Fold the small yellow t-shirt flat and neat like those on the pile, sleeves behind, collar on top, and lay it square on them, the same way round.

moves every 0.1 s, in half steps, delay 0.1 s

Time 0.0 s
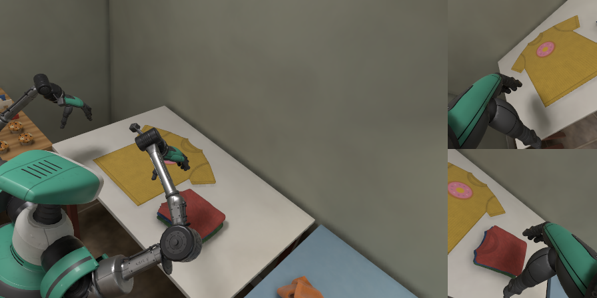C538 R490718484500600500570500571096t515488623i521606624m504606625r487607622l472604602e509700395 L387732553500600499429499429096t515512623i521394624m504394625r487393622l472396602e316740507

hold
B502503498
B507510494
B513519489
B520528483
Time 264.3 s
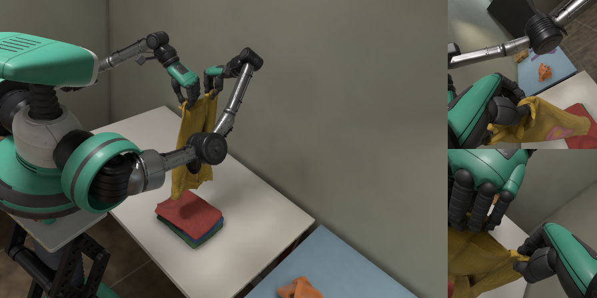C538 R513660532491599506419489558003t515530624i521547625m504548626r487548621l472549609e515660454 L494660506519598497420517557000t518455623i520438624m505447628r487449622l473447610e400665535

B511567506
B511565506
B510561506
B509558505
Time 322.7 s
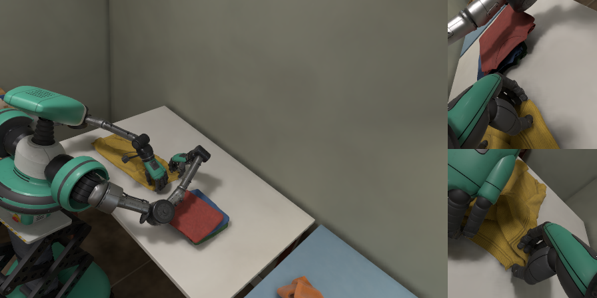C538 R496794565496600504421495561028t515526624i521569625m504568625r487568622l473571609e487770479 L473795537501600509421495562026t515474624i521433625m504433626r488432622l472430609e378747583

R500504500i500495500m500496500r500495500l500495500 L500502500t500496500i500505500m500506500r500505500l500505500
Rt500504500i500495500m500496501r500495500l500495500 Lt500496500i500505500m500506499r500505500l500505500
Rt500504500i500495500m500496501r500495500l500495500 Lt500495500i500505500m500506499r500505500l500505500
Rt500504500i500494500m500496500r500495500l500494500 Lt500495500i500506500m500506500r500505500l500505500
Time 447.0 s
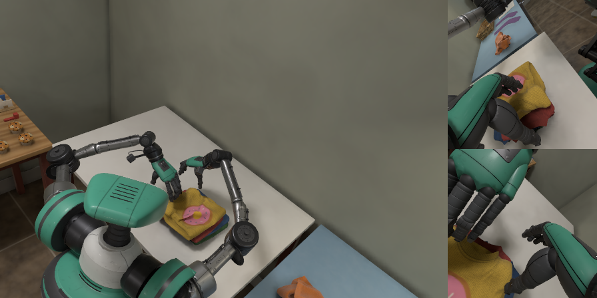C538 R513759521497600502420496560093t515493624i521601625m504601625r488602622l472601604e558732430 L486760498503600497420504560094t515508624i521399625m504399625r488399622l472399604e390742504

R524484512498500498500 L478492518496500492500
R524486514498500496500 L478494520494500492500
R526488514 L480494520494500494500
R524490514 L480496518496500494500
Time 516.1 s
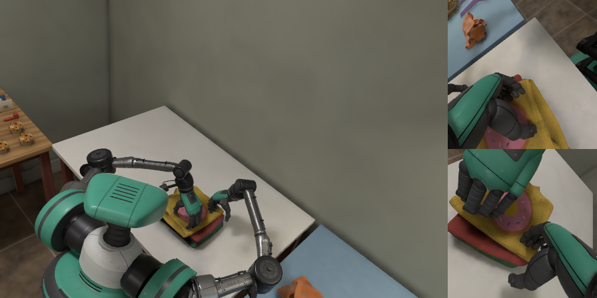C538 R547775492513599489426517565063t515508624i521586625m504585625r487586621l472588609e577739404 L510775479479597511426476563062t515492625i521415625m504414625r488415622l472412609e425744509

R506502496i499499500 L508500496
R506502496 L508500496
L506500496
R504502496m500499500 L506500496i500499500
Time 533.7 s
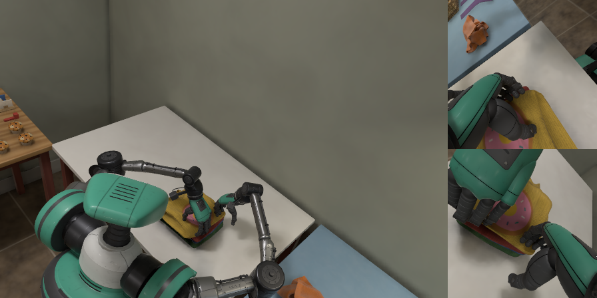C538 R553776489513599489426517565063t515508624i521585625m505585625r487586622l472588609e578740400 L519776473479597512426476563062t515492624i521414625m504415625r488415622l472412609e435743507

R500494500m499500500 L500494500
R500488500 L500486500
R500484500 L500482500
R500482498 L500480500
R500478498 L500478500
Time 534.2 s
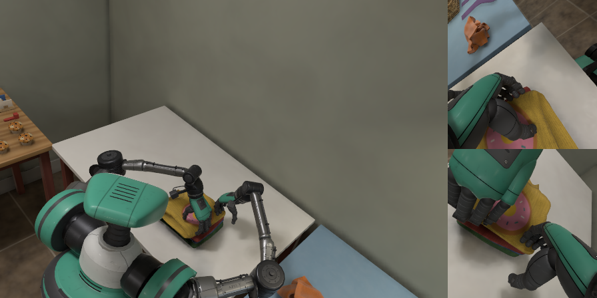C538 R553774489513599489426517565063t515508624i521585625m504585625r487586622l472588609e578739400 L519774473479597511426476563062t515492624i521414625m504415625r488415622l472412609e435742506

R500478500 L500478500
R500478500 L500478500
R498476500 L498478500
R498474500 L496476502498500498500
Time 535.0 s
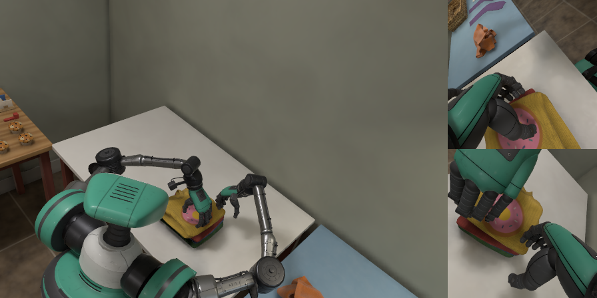C538 R553765489512599489425516564063t515508624i521585625m504585625r487586622l472588609e577736402 L518764474482598510425480563062t515492624i521414625m504415625r488415622l472412609e433739507

R498474506e498484504 L460470530494496488500
R498476506500498502500 L454472534494496488500e438500507
R498476506502498502500 L450474538494498488500
R498476506502498502500 L450478540494498488500
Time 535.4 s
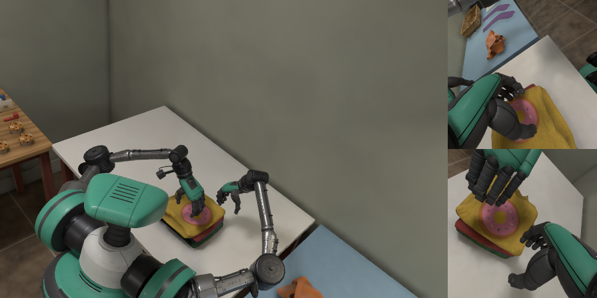C538 R553759490511599490424515564063t515508624i521585625m504585625r487586622l472588609e577733403 L510758480491600504422491562062t515492625i521414625m504415625r488415622l472412609e421741509

R498476506 L450488540494498490500
R498476508502498502500 L452494542494496488500
R498476510 L452498544492494486500
R496476508502498502500 L450500548490494486500
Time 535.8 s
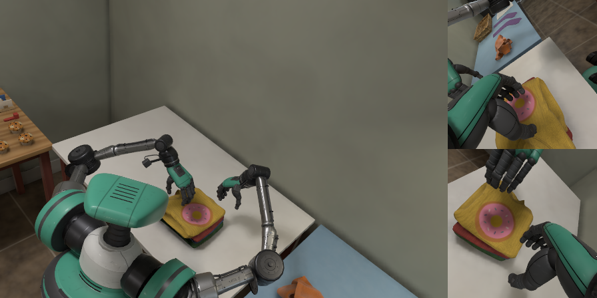C538 R553754492510599492423513563063t515508624i521585625m504585625r487586622l472588609e576731405 L500755489501600500421501561062t515492624i521414625m504415625r488415622l472412609e407743509

R494476506 L448500554490494488500e432510481
R494476506502500502500 L449502558492494486500e436506479
R494476506502500502500 L449504560492494486500e442506479
R496478504 L449506560490494488500
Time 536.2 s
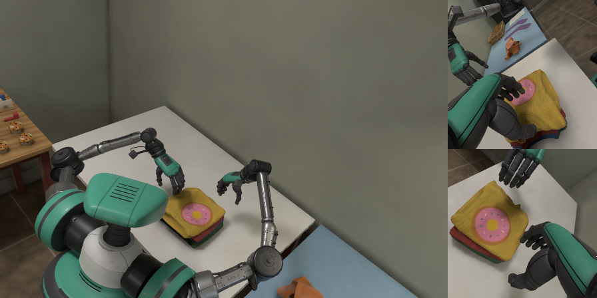C538 R552749494509599493423511562063t515508624i521585625m504585625r487586622l472588609e575729407 L490755500512599493419514557062t515492624i521414625m504415625r488415622l472412609e392746505

R496478506500498502500 L451506560490494486500
R494478506502498502500 L455506556492494486500
R492478506502500502500 L458506552492496488500
R494478504 L464506546492496488500
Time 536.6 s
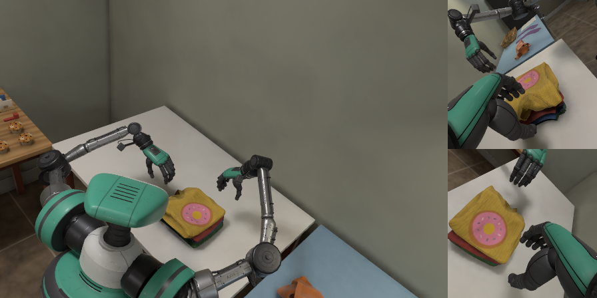C538 R550745495507600494422509562063t515508624i521585625m504585625r487586622l472588609e573728410 L480756513523596486419527551062t515492625i521414625m504415625r488415622l472412609e382748500

R494480506500500502500 L470510542494494488500
R492482506502498502500 L474516538494494488500
R492482506 L476518536492496486500
R494482504 L480524532492496488500
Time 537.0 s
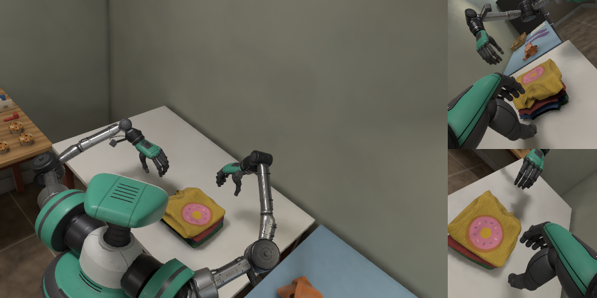C538 R549740496506600495422508562063t515508624i521585625m504585625r487586622l472588609e572726412 L474758523532593482420537547062t515492625i521414625m504415625r488415622l472412609e378749498

R494482504500500502500 L482528530494496488500
R494484506 L486532528496496488500
R494486506502500502500 L488532526496496490500e496506496
R494488504 L490532524494498492500e500506498
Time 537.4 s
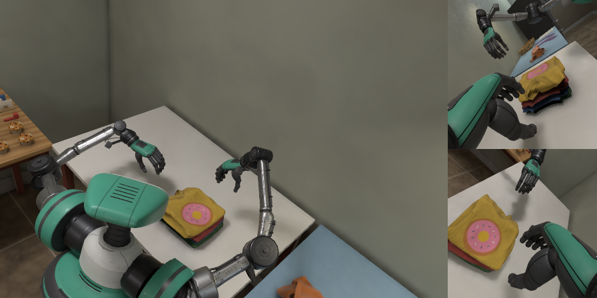C538 R548737498505600496421507562063t515508624i521585625m504585625r487586622l472588609e571724414 L471764529542588478423547542062t515492625i521414625m504415625r488415622l472412609e376752496

R496488504 L492530522496498490500
R496488504 L494530518496498492500
R496490504 L494524514496498494500
R496494502 L496514508498498496500
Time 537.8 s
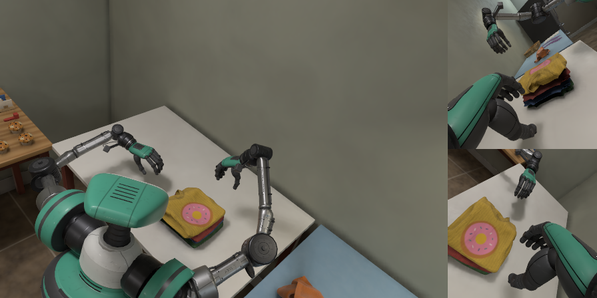C538 R547734499504600496421506562063t515508624i521585625m504585625r487586622l472588609e569723415 L469771534548584475425554539062t515492625i521414625m504415625r488415622l472412609e376754496

hold
hold
hold
R496504500 L504488492502502504500
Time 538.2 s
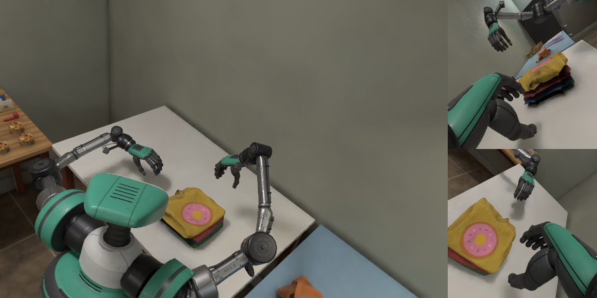C538 R546734499505600497421506562063t515508624i521585625m504585625r487586622l472588609e569723415 L469772535550583475426556537062t515492624i521414625m504415625r488415622l472412609e376755496

R492510502502500502500 L510478484502502506500
R490514504 L514470478504502508500
R490516504 L514468476506504508500
R488516504e502502496 L514466474506504510500
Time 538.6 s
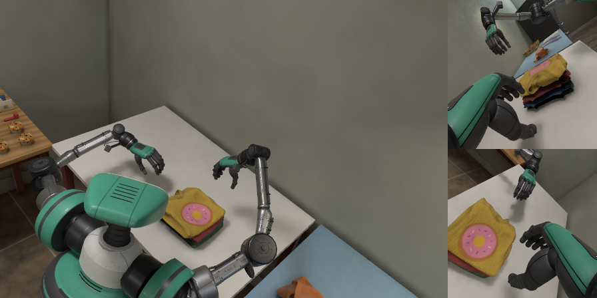C538 R545736500504600497421504562063t515508624i521585625m504585625r487586622l472588609e569724415 L471768532545586476424551540062t515492625i521414625m504415625r488415622l472412609e376753496

R488518504 L516466472504504510500
R486516506 L520466470506504510500
R486520506500502502500 L522468468506506512500
R486518506 L522472466506506514500
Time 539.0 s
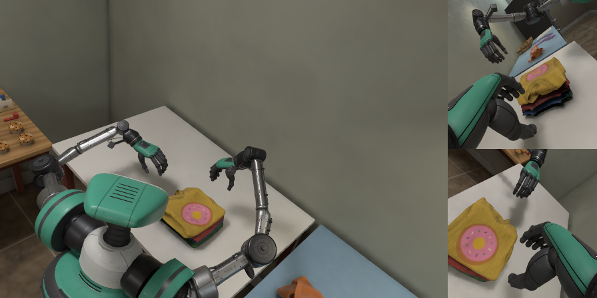C538 R542740501504600497421504562063t515508624i521585625m504585625r487586622l472588609e570725415 L474761526538590479422543545062t515492624i521414625m504415625r488415622l472412609e377751497

R486518506 L524478464506506514500
R484520506502500500500 L526484462508504512500
R484520508 L530490462508504512500
R486518508502502502500 L532494458508506514500e522488514
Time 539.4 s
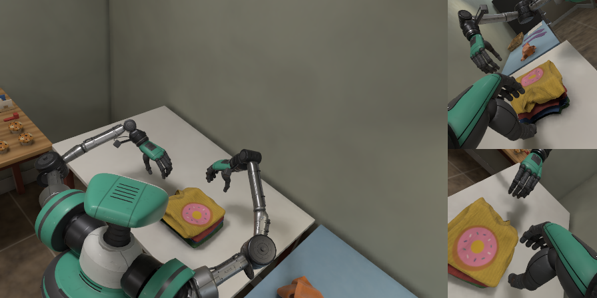C538 R539744503503600498422504562063t515508624i521585625m504585625r487586622l472588609e570727416 L479757518528595483420532550062t515492625i521414625m504415625r488415622l472412609e381749500

R486518508 L534494456510506514500
R486518508 L536494454510506514500
R482518508 L538496452510506516500
R482518508502498502500 L540496452510506516500
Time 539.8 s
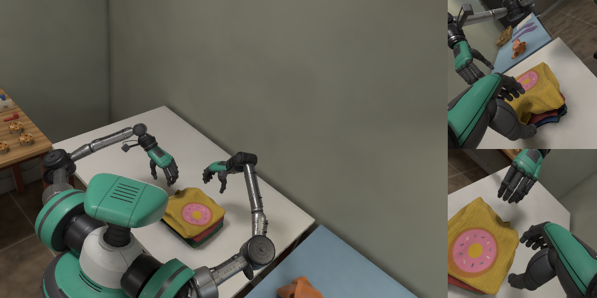C538 R536748505502600499422503563063t515508624i521585625m504585625r487586622l472588609e570729416 L486757509516598489419519556062t515492625i521414625m504415625r488415622l472412609e387747503

R484518508 L540496452510506516500
R486516508502500502500 L538498452510506516500
R486516508 L538498454512506514500
R486516506 L536498456512506514500
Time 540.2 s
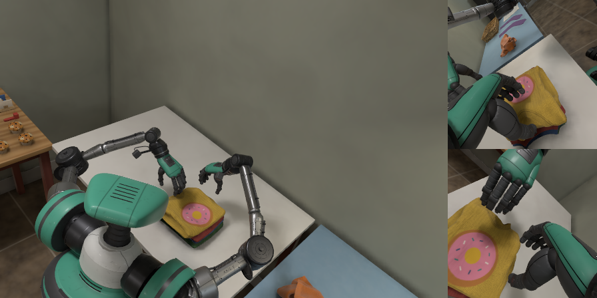C538 R532752507501600500422501563063t515508624i521585625m504585625r487586622l472588609e569732418 L493756499504600497420505560062t515492624i521414625m504415625r488415622l472412609e398745507

R488516504500500502500 L534498460510504514500e550478510
R488516504 L530502464506502512500e542482508
R488516502500500500500 L528506464502502508500e536490506
R488516502500500498500 L528514466500500506500
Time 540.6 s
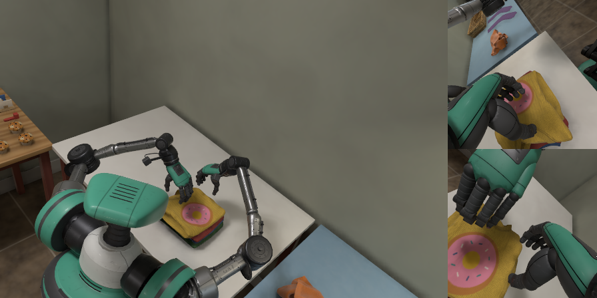C538 R530756508500600500422500563063t515508624i521585625m504585625r487586622l472588609e569733418 L499757490494600504422493562062t515492625i521414625m504415625r488415622l472412609e408741509

R488512504500500498500 L528516468500500506500
R488512502498500498500 L524522470500500506500
R490512500 L522524472502500506500
R492512500500500498500 L520528476502500506500
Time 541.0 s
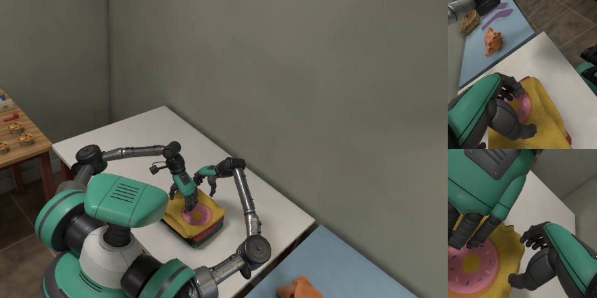C538 R527759509501600499422502563063t515508624i521585625m504585625r487586622l472588609e568734420 L505761484489599505423489562062t515492625i521414625m504415625r488415622l472412609e416742509

R494514500500500498500e500496500 L516526480500500506500
R496514500 L512526486500500504500
R496512500 L508524492502500504500
R498512500 L504524496
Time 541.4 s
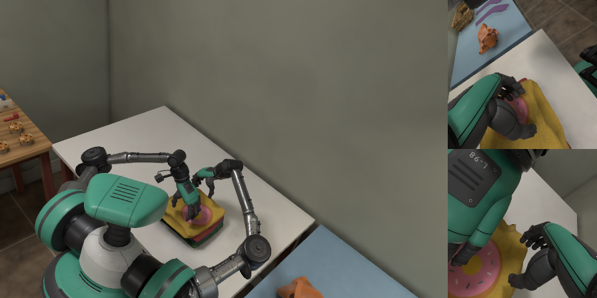C538 R526762509502600498422503563063t515508624i521585625m504585625r487586622l472588609e568734420 L508767480485599506423485562062t515492625i521414625m504415625r488415622l472412609e420743509

R500512500 L502522498
R500512500 L502522498
R500510498 L502522498
R500510498 L500520498
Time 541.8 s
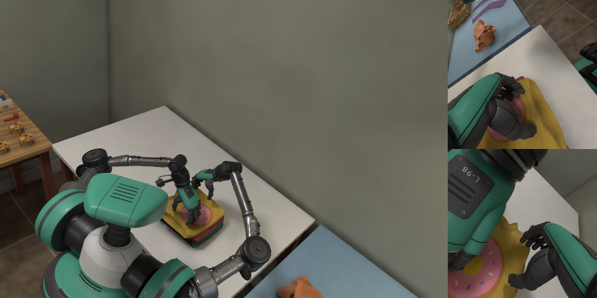C538 R526765509502600498422503563063t515508624i521585625m504585625r487586622l472588609e568736419 L508772480484599506423484562062t515492624i521414625m504415625r488415622l472412609e421745509

R500510500 L500520498
R500510500 L500520498
R500508500 L500516498
R498508500 L502508498
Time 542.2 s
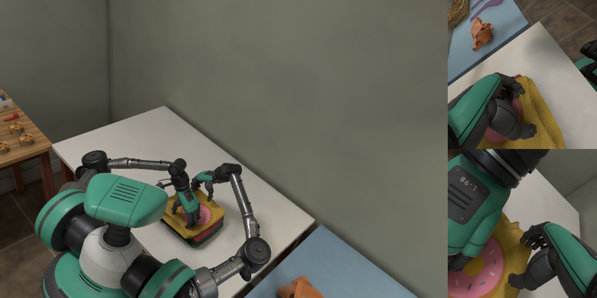C538 R526767509502600498422503563063t515508624i521585625m504585625r487586622l472588609e568737419 L508776479484599506423484562062t515492625i521414625m504415625r488415622l472412609e420747509

R498508500 L504504498
R498508500 L504502496
R500506500 L504500496
R500506500 L506500496m499499500
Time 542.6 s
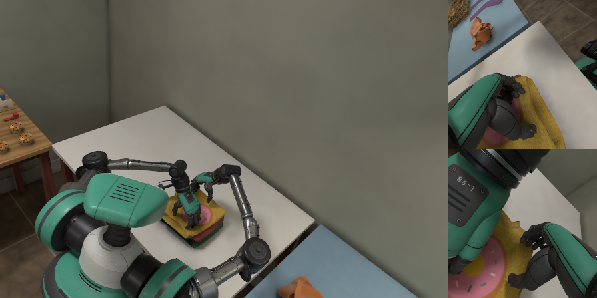C538 R526769509502600498422503563063t515508624i521585625m504585625r487586622l472588609e568738419 L509777479484599506423484562061t515492625i521415625m504416625r488415622l472412609e420748509

R500506500 L506500496m499498500
R498508500 L504500496
R498508500 L504500496
R498506500 L506500496m500498500
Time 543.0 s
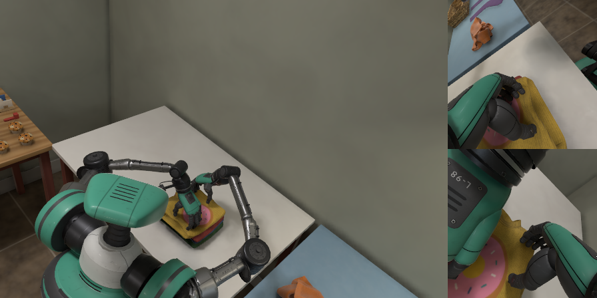C538 R526770509502600498422503563063t515508624i521585625m504585625r487586622l472588609e568739419 L510777478484599506423484562061t515492625i521415625m504415625r488415622l472412609e422748508

R500506500 L506500496
R500508500 L506500496
R500508500 Li500498500
R498508500 L504500496m500497501
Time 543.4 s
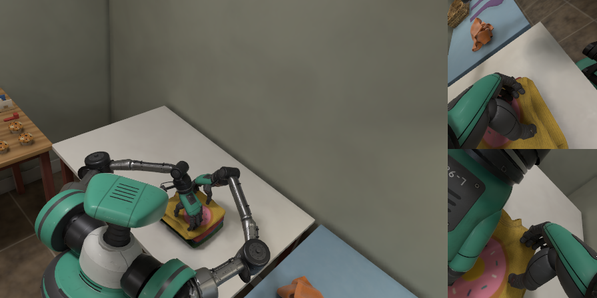C538 R526772509502600498422503563063t515508624i521585625m504585625r487586622l472588609e568740419 L511777477484599506423484562062t515492625i521415625m504415625r488415622l472412609e423748508

R498508500 L506500496
R500506500 L506500496
R500506500 L506500496m501498500
R500508502
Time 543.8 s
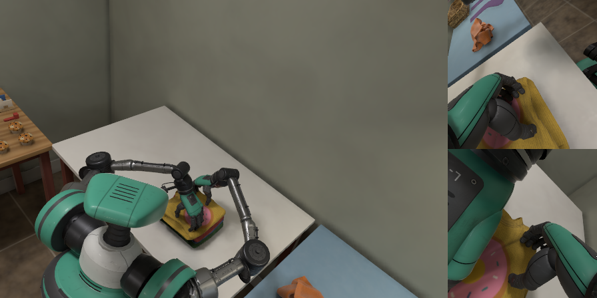C538 R525774510502600498422503563063t515508624i521585625m504585625r487586622l472588609e568740419 L512777477484599506423484562062t515492625i521414625m504414626r488415622l472412609e424748508

R500508502 L504500496e502494500
R500506500 L506500496e502494500
R498506500 L506500496m500498500
Ri500500501m501500500
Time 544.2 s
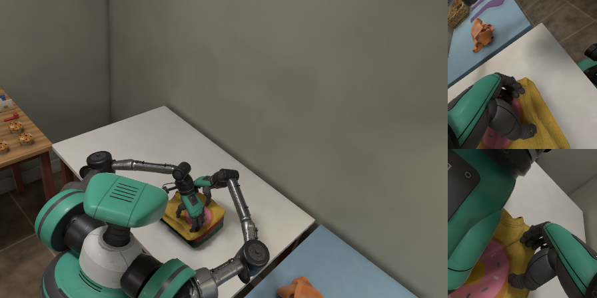C538 R525775510502600498422503563063t515508624i521585625m504585625r487586622l472588609e568741419 L513777476484599506423484562062t515492625i521414625m505414625r488415622l472412609e425747508

R500502500
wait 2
Lm499499500
Rm499500500
R500492500 L500494500
R500486500i500500499 L500486498
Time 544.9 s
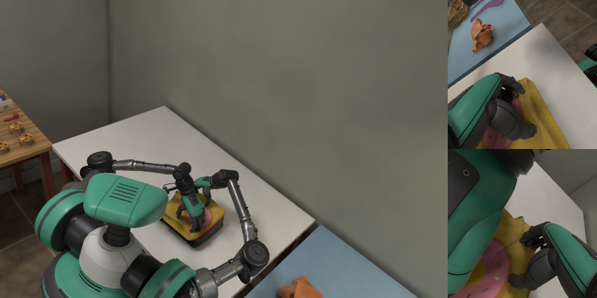C538 R525776510502600499422503563063t515508624i521585626m504585625r487586622l472588609e568741419 L513777476484599506423484562062t515492625i521414625m504414625r488415622l472412609e425747508

R500480500 L500480498
R500478500 L500478500i500501500
R500476500 L500476500i500501500m500501500
R498476500 L500474500
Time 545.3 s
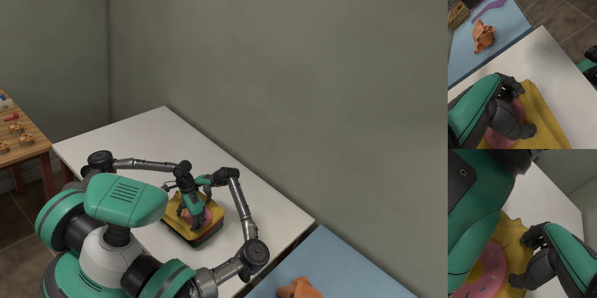C538 R525772510502600499422503563063t515508624i521585625m504585625r487586622l472588609e568740419 L513773476484599506423484562063t515492625i521414625m504413625r488415622l472412609e426745508

R500474500 L500474500
R500474498 L500474500
R502474498498500498500e498480502 L496474502498498498500
R502474500 L492472504498498494500
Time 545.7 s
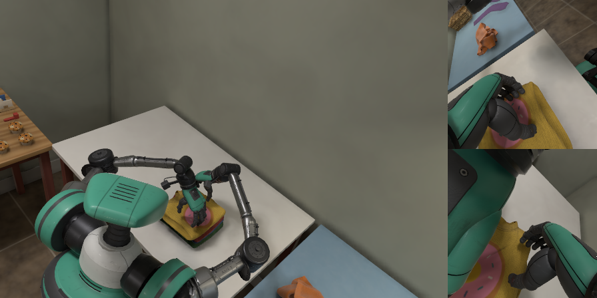C538 R525767510502600498422503563063t515508624i521585625m504585625r487586622l472588609e568738420 L513768476484599506423484562062t515492624i521414625m504414625r488415622l472412609e427743508

R506474500 L486470508498500492500
R512474498 L480468514498500492500
R518474498 L474468520496500492500
R520474498 L466470524496500492500e458492502
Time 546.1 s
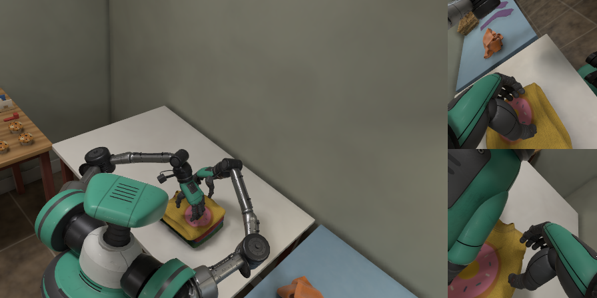C538 R527761510503600498422504562063t515508624i521585625m504585625r487586622l472588609e567734421 L511762478489599504422489562062t515492624i521414625m504414625r488415622l472412609e423742509

R522476498 L462472528498500492500
R524476496 L458474532498498492500
R526476494 L458480534498498492500
R528476494 L458486534496500492500
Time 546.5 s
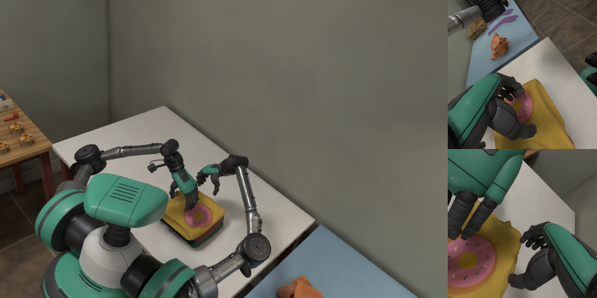C538 R531756509503600498422504562063t515508624i521585625m504585625r487586622l472588609e568732420 L504756484496600502421496561062t515492624i521414625m504414625r488415622l472412609e413741509

R526476494498500498500 L458492538494498490500
R524476492 L456498540492496488500
R520476490 L454500544492494488500
R518476488 L452502550492494486500
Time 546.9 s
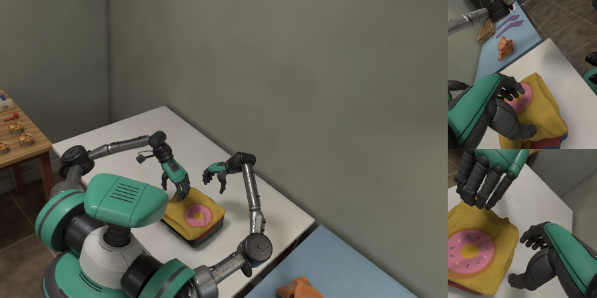C538 R537751507504600497422505562063t515508624i521585625m504585625r487586622l472588609e568730419 L495754492504600497420505560062t515492624i521414625m504414625r488415622l472412609e401744508

R516474488 L452502554492494486500e438506479
R514474488 L451504556492494486500
R514476486 L453504556490494486500
R514478486e504486492 L455506556490494488500
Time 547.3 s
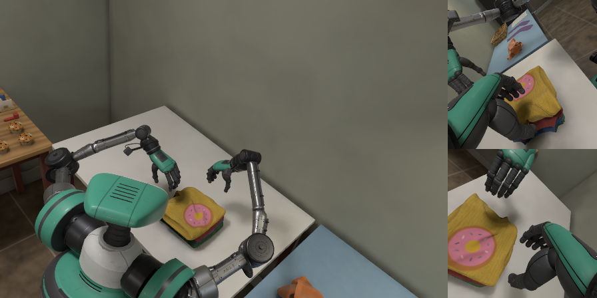C538 R541746505504600497422505562063t515508624i521585625m504585625r487586622l472588609e569728417 L486754503515599491419517556062t515492625i521414625m504414625r488415622l472412609e388746503

R512478488e504484490 L458506554492494488500
R512478488 L460506550492494486500
R512480486500498500500 L466508546492494486500
R512478488 L472508544492496488500
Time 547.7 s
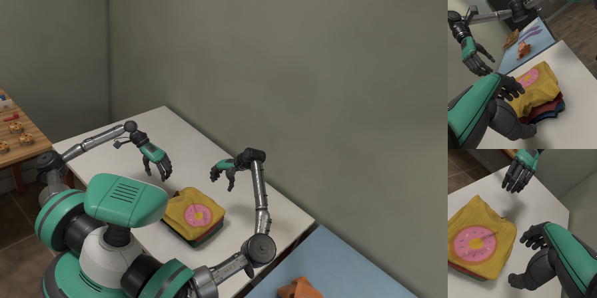C538 R543741502504600497422505562063t515508624i521585625m504585625r487586622l472588609e570726415 L477755515525596485419529550062t515492625i521414625m504414625r488415622l472412609e380748499

R512480488 L478516540492496488500
R512480488 L482522540494496488500
R512482490 L484526538494496488500
R510484490 L488530536494496488500
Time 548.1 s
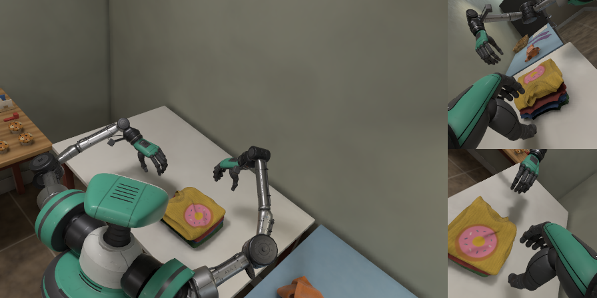C538 R546737499504600497422505562063t515508624i521585625m504585625r487586622l472588609e570724414 L473758524535592480421540546062t515492624i521414625m504414625r488415622l472412609e377750497

R510484490 L492534536494496488500
R510484490 L496536534496496490500e504510500
R510486492 L498534530496496490500
R508486492 L498532528496496492500
